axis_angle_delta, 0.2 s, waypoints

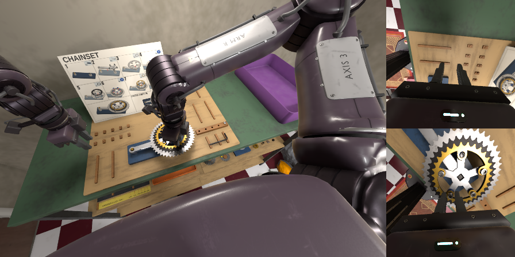R 375 -48 949, 0 0 -100, 83 -55 0, 19. L 464 269 970, 0 0 -100, 100 0 0, 30. Base. Camera 123 -22 1389, 53 -19 -83, -33 -94 0

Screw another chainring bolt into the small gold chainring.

right position: 0.0 0.0 -0.1; rotation: 0.00 0.00 1.00 28.0
left position: 0.0 0.0 0.0
base: 0.0 0.0 0.0
